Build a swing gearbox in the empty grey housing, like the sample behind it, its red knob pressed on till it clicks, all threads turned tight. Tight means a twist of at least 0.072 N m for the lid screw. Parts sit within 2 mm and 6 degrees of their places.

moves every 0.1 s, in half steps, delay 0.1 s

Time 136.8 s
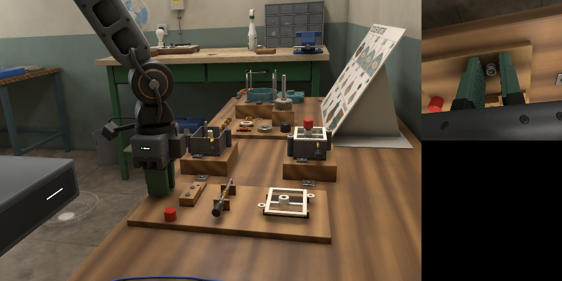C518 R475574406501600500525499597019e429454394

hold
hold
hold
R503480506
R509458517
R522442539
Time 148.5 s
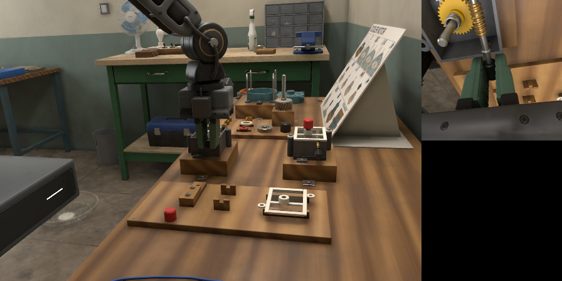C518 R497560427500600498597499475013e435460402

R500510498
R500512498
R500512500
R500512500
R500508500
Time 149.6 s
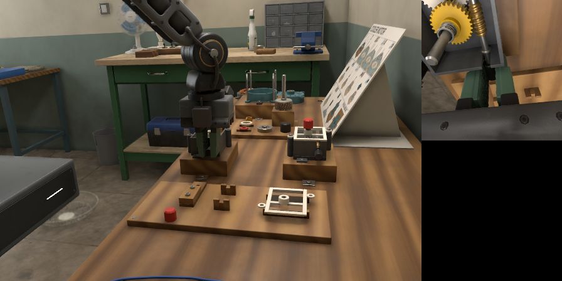C518 R497565427501600499597499475013e437461403

hold
R500498500
hold
hold
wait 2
R500482500500500500508
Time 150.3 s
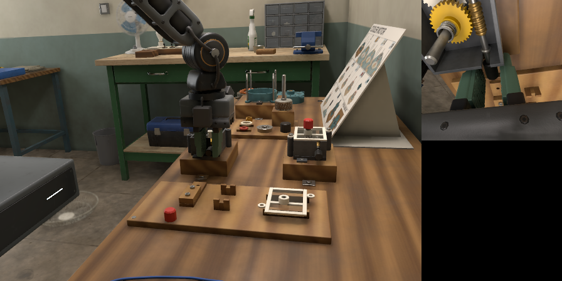C518 R497565427500600498597500475021e437462403

R504464497500496500500
R514454479500472500500
R528458456500446500500
R544468432500428500500
R554484420500420502500
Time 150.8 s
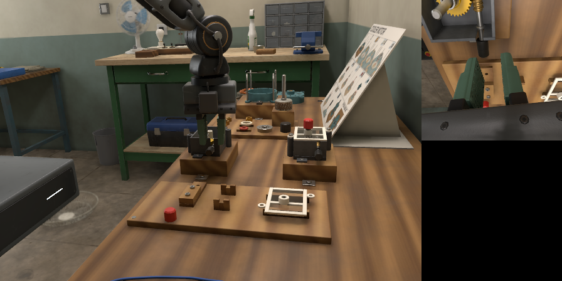C518 R499558424500600498599500489024e435459400

R558498413500418502500
R558504411500416500500
R556508414502416500500
R555514416502416500500
R553522418500418500500
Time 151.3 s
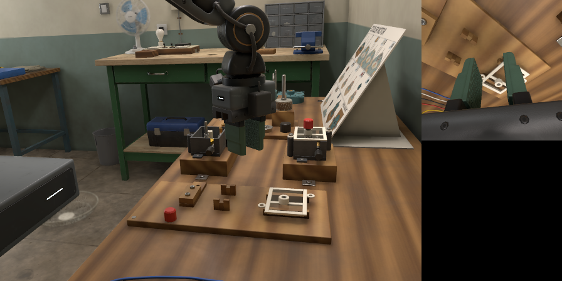C518 R514555401501600499577500564029e442463391

R548526423500424500500
R536526444500440500500
R522524465500458500500
R509514486500478500500
R503506495
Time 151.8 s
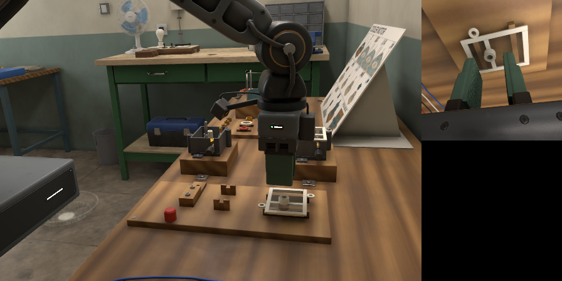C518 R525561384501600500528500596029e450472383

hold
hold
R500516500
R500532500
R500538500500498500500
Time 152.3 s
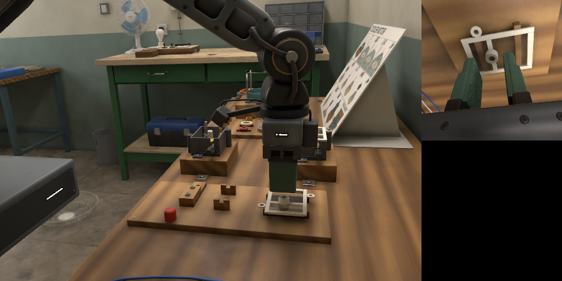C518 R526564383501600500525500597029e451473383

R500530500
R500518500
hold
hold
R500498500500500500472
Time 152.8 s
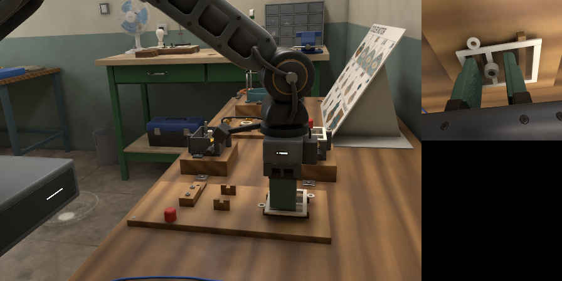C518 R526570383501600500524500597029e454476383

hold
hold
hold
hold
hold
hold
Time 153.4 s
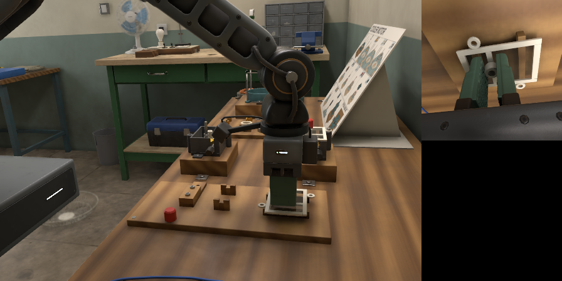C518 R526570383501600500524500597014e454476383

hold
R497480505
R493460516
R479448541
R468448565
R459452581
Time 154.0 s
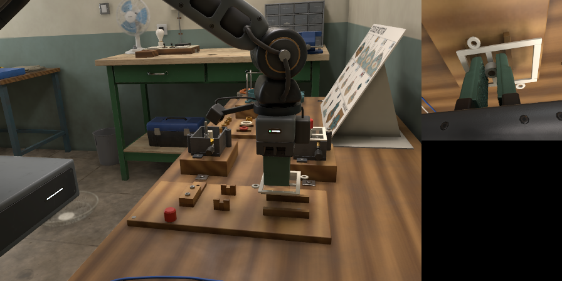C518 R523562389501600500524500597014e450471385

R456458586
R454464587
R454468588
R455472590
R455476590
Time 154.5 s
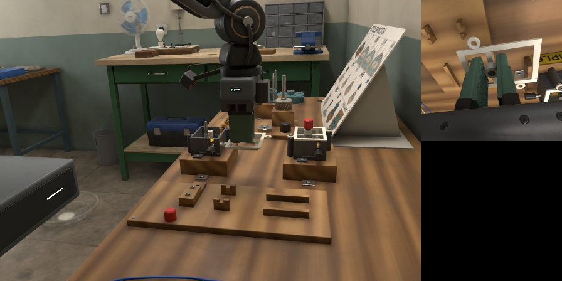C518 R511552412501600500524500597014e440462394

R453478591
R453480591
R454486588
R457494584
R469506561
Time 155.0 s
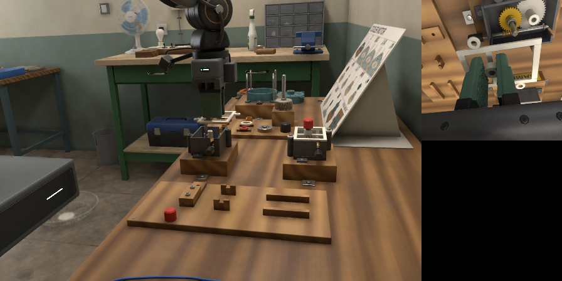C518 R499547436501600500524500597014e432458402

R483514536
R492512514
R496504503500500500500
hold
hold
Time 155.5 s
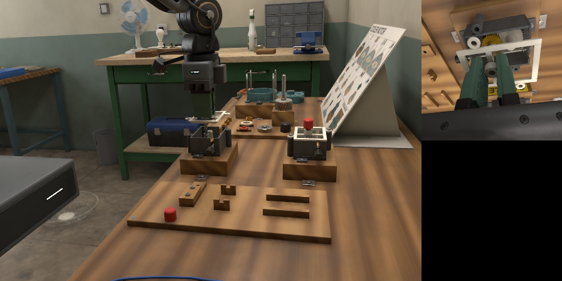C518 R495549443501600500524500597014e431458406

R502500500
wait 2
R502502500
R502504500
R500506500
R500508500
R500508500500500502500
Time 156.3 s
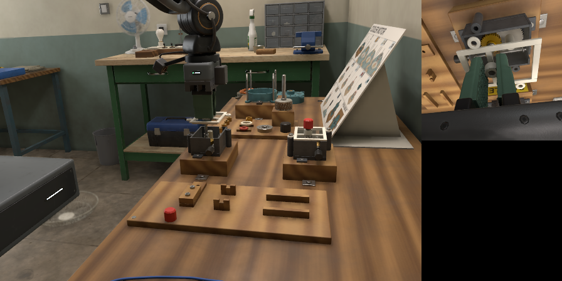C518 R496549443501600500524500597014e431459406

R500508500
R500510498
R500512498
R500512500
R500510500
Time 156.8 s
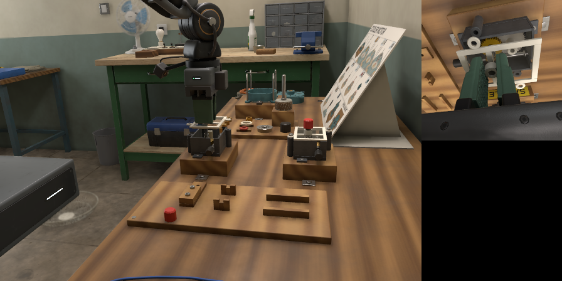C518 R496552443500600500524500597014e432460407

R500510500
R500512500
R500512500
R500512500
R500510500
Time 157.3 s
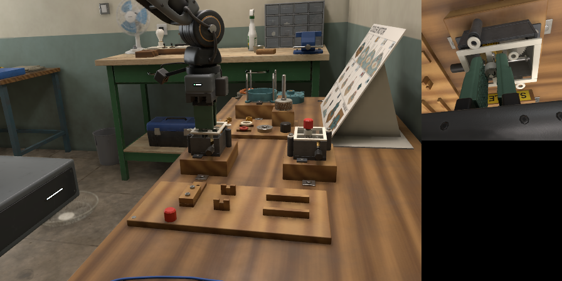C518 R496555443500600500524500597014e433461407

R500510500
R500508500
hold
R500506500
hold
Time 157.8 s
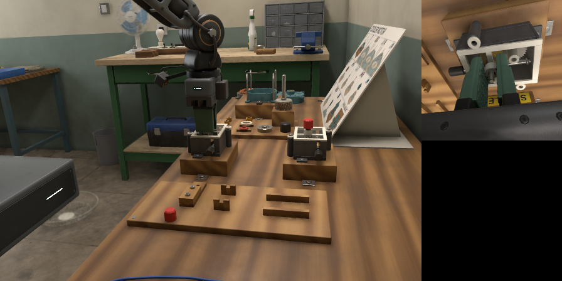C518 R496557443500600501524499597014e434461408

hold
R498502498
R498500498498500500510
R498500498498500500508
R498500498
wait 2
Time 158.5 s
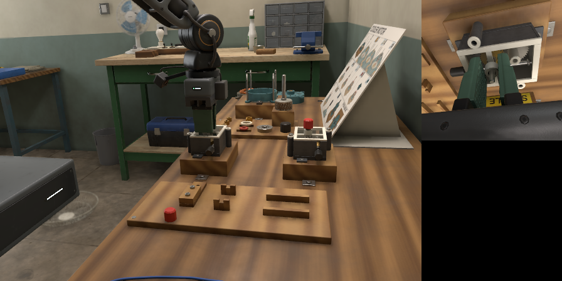C518 R495557443500600500525500597022e434461408

hold
hold
hold
R500482500
R500464498500500500497
R498452492
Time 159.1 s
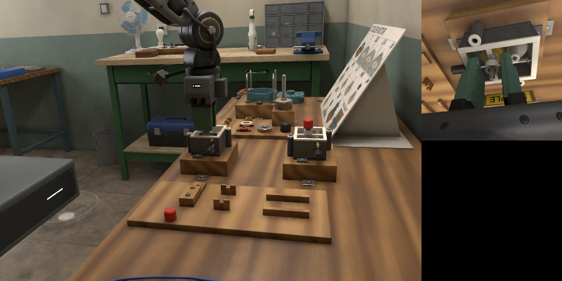C518 R495554443500600500524500597019e433461407

R498454482
R495470452
R489490423
R486510407
R485522405500500498500
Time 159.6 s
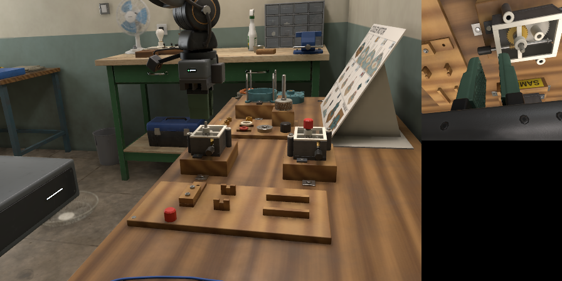C518 R494547433500600500524500597019e428455401

R487532405
R488538407
R487542413
R487546421
R491542443
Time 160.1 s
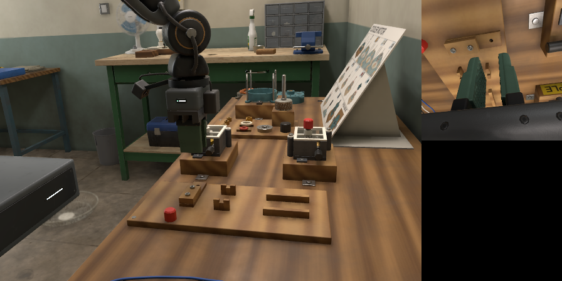C518 R490557406501600500525500597019e427452392

R495534466
R497518486
hold
hold
hold
R502516500
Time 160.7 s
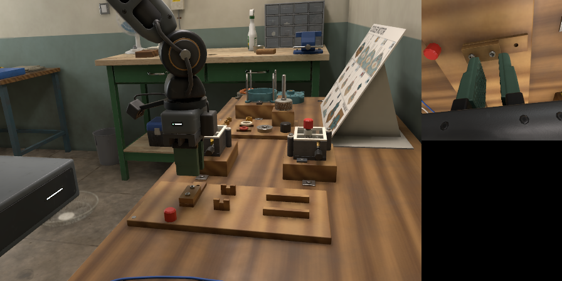C518 R489562400501600500525500597019e429454390

R502532500502502500500
R502540500
R500534500
R500518500
R500506500
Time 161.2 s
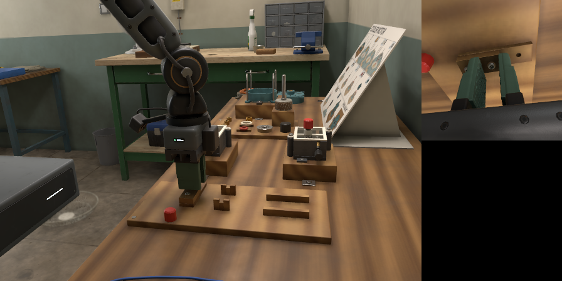C518 R489569400501600500525499597019e434456390

R500500500
R500500500500500500481
hold
hold
hold
hold
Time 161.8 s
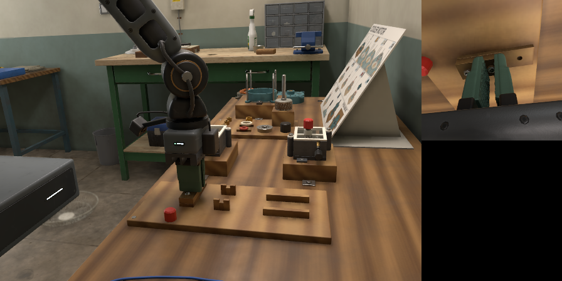C518 R489570400501600500525499597009e434457390

hold
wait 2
R500480500500488500500
R500458502500472500500
R504440507500440498500
R507436517500408498500
